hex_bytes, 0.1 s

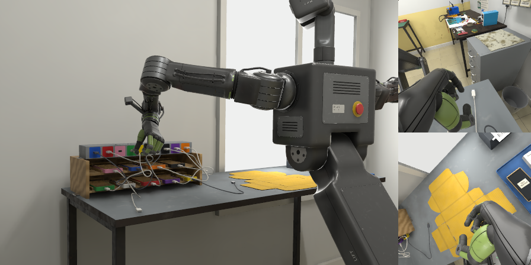R 527 38 1807, -77 42 -48, 1 77 64, 8, tips 17 30 107, 18 64 108, 6 44 74, -10 40 66, -21 39 59. L -200 141 1278, -38 88 -28, -58 1 81, 15, tips 18 -26 106, 17 -68 108, 7 -43 74, -10 -40 66, -22 -39 59. Base. Camera 303, 0 5 100, 100 -1 0

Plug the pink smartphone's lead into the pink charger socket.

800800800800800800E948008008008008008008008008008008008008008008008047AD88E8A97F86AAD93800800800800800800800800800800800800800800800800800800
